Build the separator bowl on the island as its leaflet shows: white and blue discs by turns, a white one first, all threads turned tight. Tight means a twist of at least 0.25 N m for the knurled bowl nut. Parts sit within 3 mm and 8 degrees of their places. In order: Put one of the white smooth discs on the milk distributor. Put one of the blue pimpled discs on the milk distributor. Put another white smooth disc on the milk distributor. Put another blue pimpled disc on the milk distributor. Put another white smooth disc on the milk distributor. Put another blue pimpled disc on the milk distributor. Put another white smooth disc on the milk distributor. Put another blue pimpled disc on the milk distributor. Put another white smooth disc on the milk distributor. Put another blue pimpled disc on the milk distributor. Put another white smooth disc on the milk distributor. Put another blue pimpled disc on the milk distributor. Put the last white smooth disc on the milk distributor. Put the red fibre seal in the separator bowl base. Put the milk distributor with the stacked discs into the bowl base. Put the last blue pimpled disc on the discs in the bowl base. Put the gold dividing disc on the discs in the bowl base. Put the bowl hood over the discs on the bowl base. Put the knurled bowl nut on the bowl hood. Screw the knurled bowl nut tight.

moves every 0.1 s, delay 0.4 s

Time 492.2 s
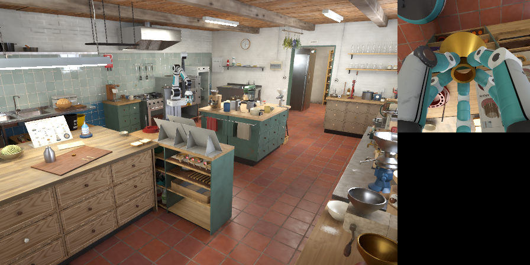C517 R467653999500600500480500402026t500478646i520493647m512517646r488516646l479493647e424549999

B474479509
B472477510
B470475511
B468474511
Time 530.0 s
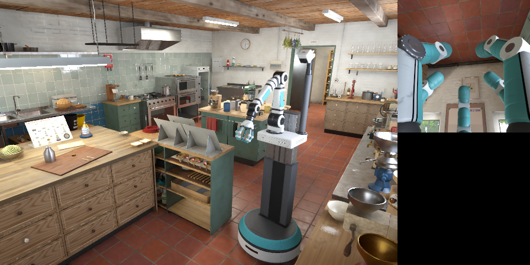C517 R578654698466589471483464408059t500462647i536489647m522530647r478531647l464488647e665548779

B514502488
B510501491
B507501494
hold
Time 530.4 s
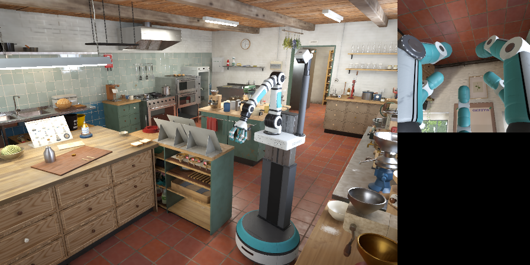C517 R566654696464589473478464409059t500462647i536489647m522530647r478531647l464488647e657548772

hold
hold
hold
hold
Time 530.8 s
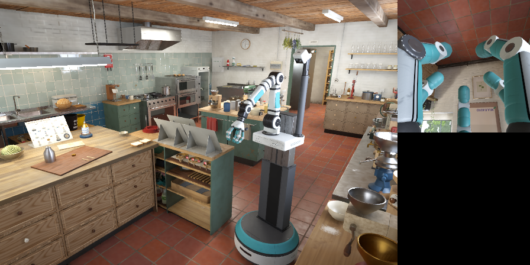C517 R561654696463589474476464410059t500462647i536489647m522530647r478531647l464488647e654548769

hold
B502500499
B506501498
B510501496
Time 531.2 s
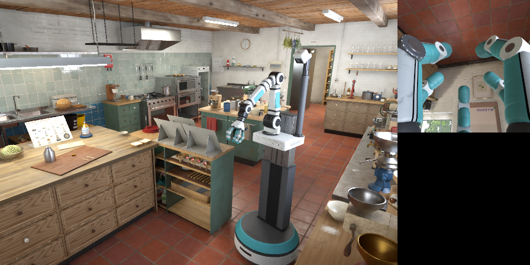C517 R562653696463589474476463410059t500462647i536489647m522530647r478531647l464488647e654548768

B513501494
B517502492
B521502491
B525502490
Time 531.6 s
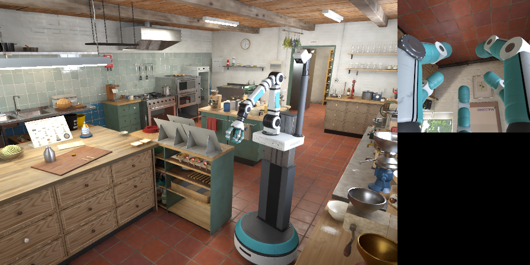C517 R560653696463589474476463410059t500462647i536489647m522530647r478531647l464488647e653548768

B529503488
B532503486
B535503485
B538504484
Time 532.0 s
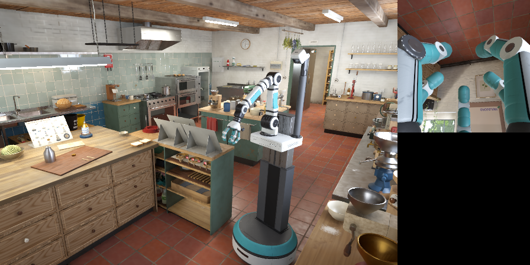C517 R552653693462589475473463411059t500462647i536489647m522530647r478531647l464488647e647548763

B541504483
B543504481
B546504480
B548504479
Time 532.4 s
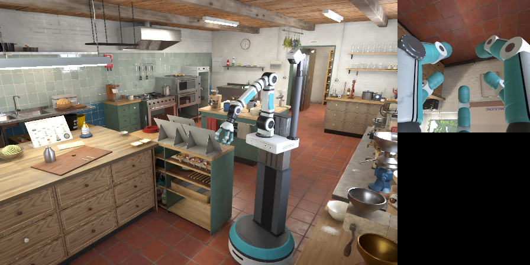C517 R538653688461589476469463412059t500462647i536489647m522530647r478531647l464488647e636548754

B550504478
B552505478
B554505477
B555504476
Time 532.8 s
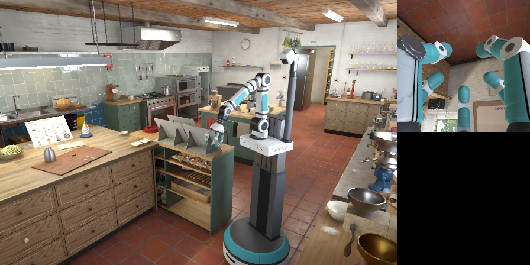C517 R518653682460589479464463414059t500462647i536489647m522530647r478531647l464488647e621548743

B556504476
B557505476
B558505476
B558505475
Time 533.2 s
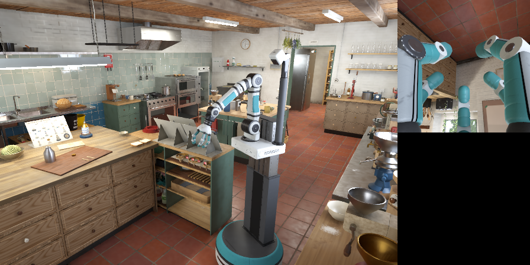C517 R494653676459589482458463417059t500462647i536489647m522530647r478531647l464488647e602548730

B558505475
B557505475
B557505476
B556505476
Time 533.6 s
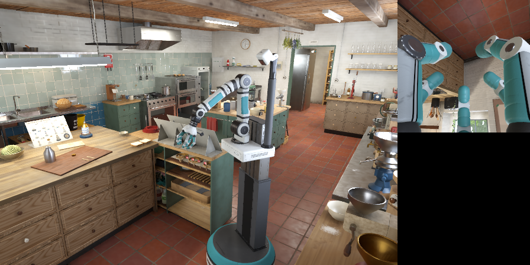C517 R468653672457589485452463420059t500462647i536489647m522530647r478531647l464488647e579548718

B555505477
B553504477
B552504478
B550504479
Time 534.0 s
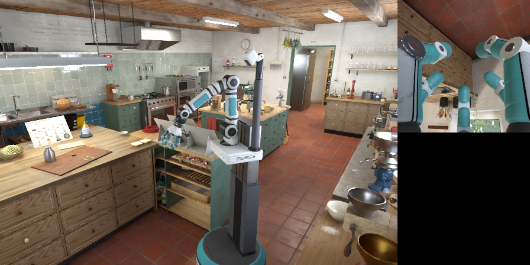C517 R441653671456589488446464424059t500462647i536489647m522530647r478531647l464488647e556548707

B548504479
B545504480
B543504482
B540504483
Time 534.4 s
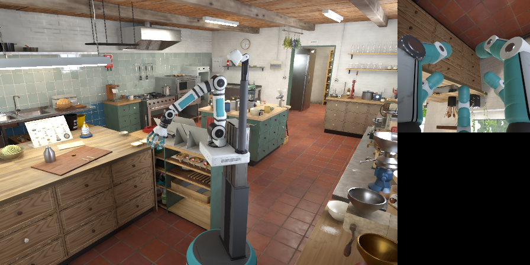C517 R417654671456589491441464428059t500462647i536489647m522530647r478531647l464488647e533548699

B537504484
B534503485
B531503487
B527503488
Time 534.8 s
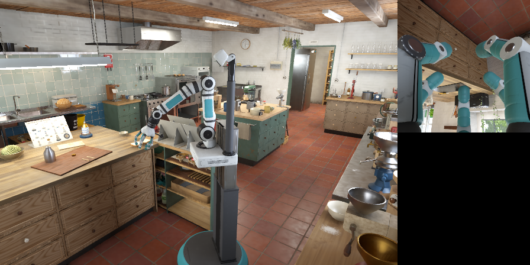C517 R396654672455589494437464432059t500462647i536489647m522530647r478531647l464488647e513548694

B524502490
B520502491
B516502493
B512501495
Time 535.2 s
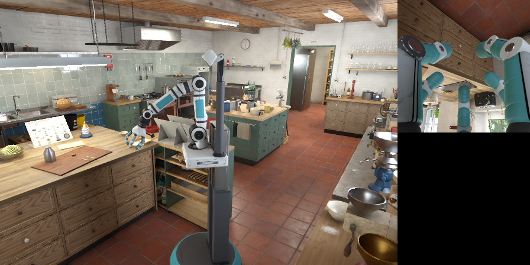C517 R381654674455589496434464435059t500462647i536489647m522530647r478531647l464488647e499548690

B509501496
B505500498
B502500499
B503500499
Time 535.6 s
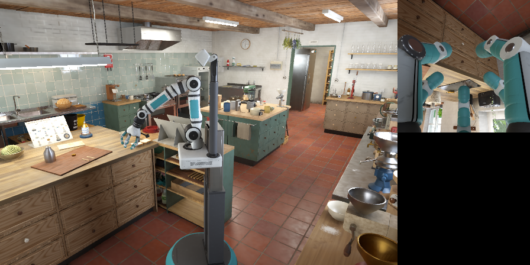C517 R372654675455589497432464436059t500462647i536489647m522530647r478531647l464488647e490548688

B507501497
B511501495
B515502494
B519502492
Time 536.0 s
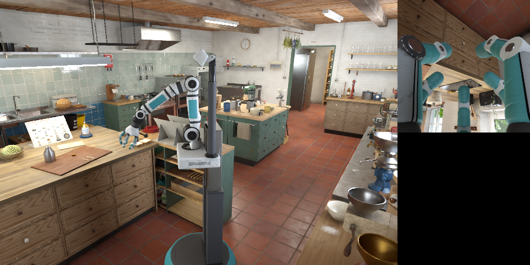C517 R370653676455589497432464437059t500462647i536489647m522530647r478531647l464488647e487548688

B522502490
B526502488
B529503487
B533503486
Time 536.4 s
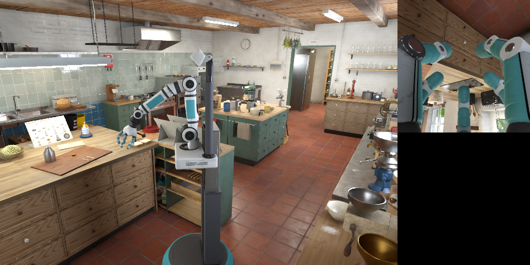C517 R365653677455589498431463438059t500462647i536489647m522530647r478531647l464488647e482548687

B536503484
B539504483
B541504482
B544504481
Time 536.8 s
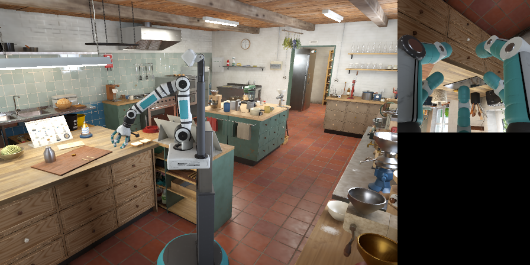C517 R353653680455589500428463441059t500462647i536489647m522530647r478531647l464488647e471548686

B547504479
B549504478
B551504478
B553505477
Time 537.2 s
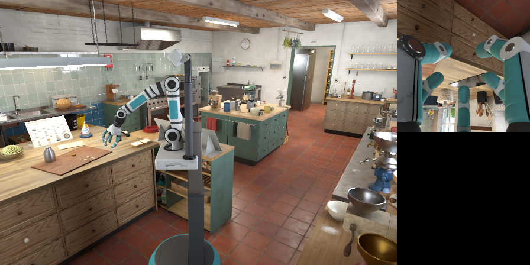C517 R335653684455589502425463445059t500462647i536489647m522530647r478531647l464488647e454548684

B554505476
B555504476
B556504475
B557505475
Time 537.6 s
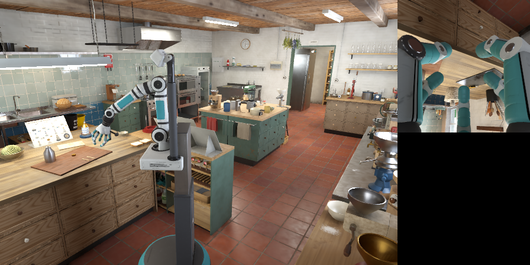C517 R313653692455589505422463450059t500462647i536489647m522530647r478531647l464488647e432548683

B557505475
B558505475
B558505475
B557505475
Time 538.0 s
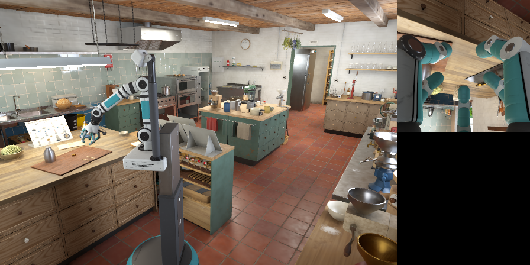C517 R289653702456589509418463456059t500462647i536489647m522530647r478531647l464488647e408548684

B556504475
B555504475
B554505476
B553505477
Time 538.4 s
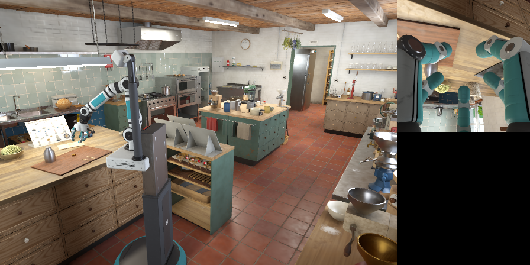C517 R265654714456589512415464462059t500462647i536489647m522530647r478531647l464488647e382548687

B551504478
B549504478
B547504479
B545504480
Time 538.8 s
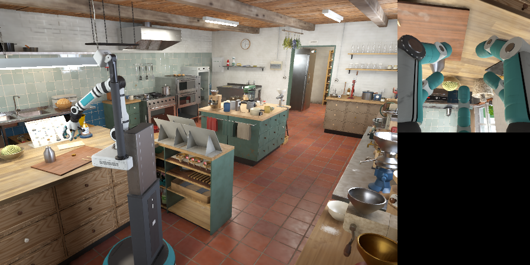C517 R243654728457589515412464469059t500462647i536489647m522530647r478531647l464488647e358548692

B542504482
B539504483
B536503484
B533503485
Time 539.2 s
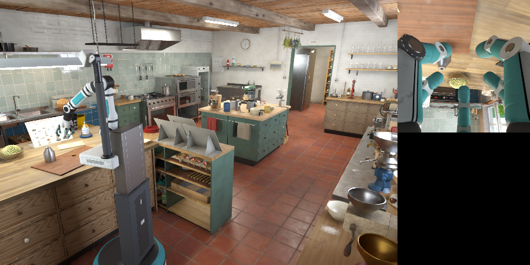C517 R225654741459589518410464475059t500462647i536489647m522530647r478531647l464488647e337548698

B530503487
B527503489
B523502490
B519502491
